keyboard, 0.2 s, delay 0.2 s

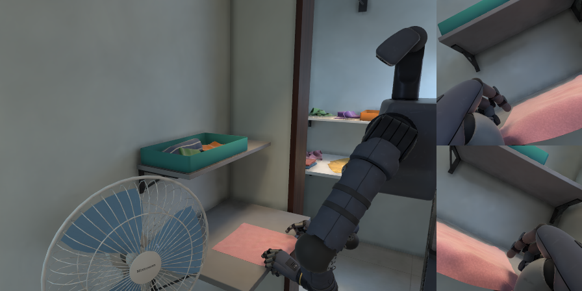R 309 654 1222, -79 57 23, -47 -81 36, 33, tips 15 12 125, 15 78 125, 6 43 74, -10 40 66, -21 39 59. L 182 654 1028, -53 57 63, 52 80 -29, 33, tips 15 -13 124, 15 -80 125, 7 -44 74, -10 -40 66, -21 -39 60. Base. Camera 1419, 0 21 98, 100 0 0

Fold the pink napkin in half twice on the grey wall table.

R> d3 r2 s2 x6 thumb 0 4 0 index 0 2 0 middle 0 0 1 ring 1 0 1 little 1 0 0 L> d2 r2 s1 x5 little 1 0 0
